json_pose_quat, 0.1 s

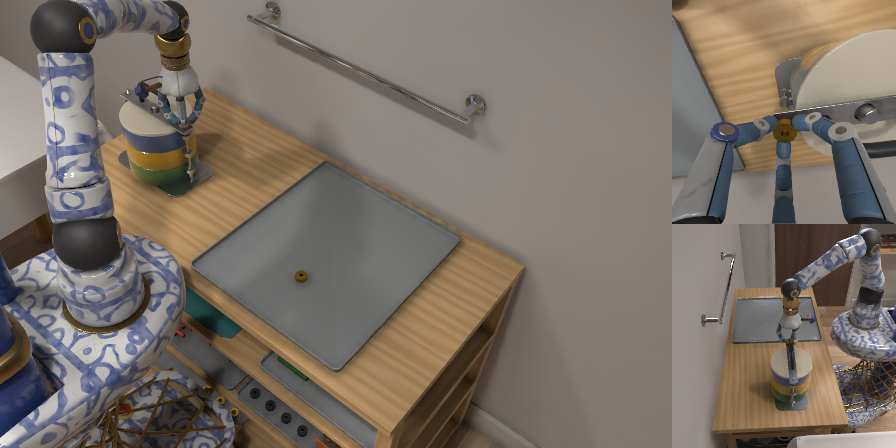R 462 222 196, -1 0 -100, 63 77 -1, 21, tips 0 -17 146, 17 10 146, -17 10 146. Base. Camera -299 -773 1121, 57 41 -71, 63 -78 5
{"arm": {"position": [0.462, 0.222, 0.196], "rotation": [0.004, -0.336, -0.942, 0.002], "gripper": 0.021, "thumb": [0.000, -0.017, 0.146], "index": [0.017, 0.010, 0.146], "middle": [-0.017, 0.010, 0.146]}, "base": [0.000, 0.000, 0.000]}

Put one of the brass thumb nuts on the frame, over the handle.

{"arm": {"gripper": 0.006, "thumb": [0.000, -0.009, 0.143], "index": [0.004, 0.006, 0.140], "middle": [-0.007, 0.002, 0.141]}}
